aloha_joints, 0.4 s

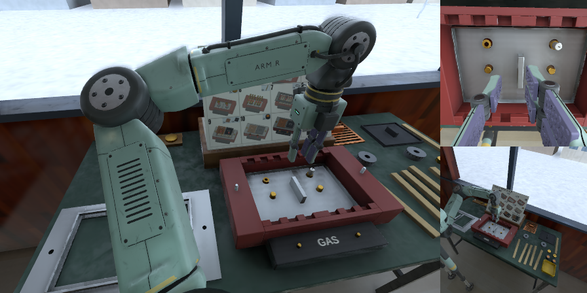R joints -21 115 70 107 -120 -100 87, 550 -267 155, 0 0 -100, 1 -100 0, 30. Torso joints 540. Base. Camera 239 -14 478, 75 -13 -65, -17 -99 0
[-0.373, 2.012, 1.226, 1.866, -2.101, -1.738, 1.519, 0.25, 0.540, 0.000, 0.000, 0.000]

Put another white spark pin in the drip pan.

[-0.472, 1.987, 1.189, 1.905, -2.098, -1.761, 1.536, 0.25, 0.539, 0.000, 0.000, 0.000]
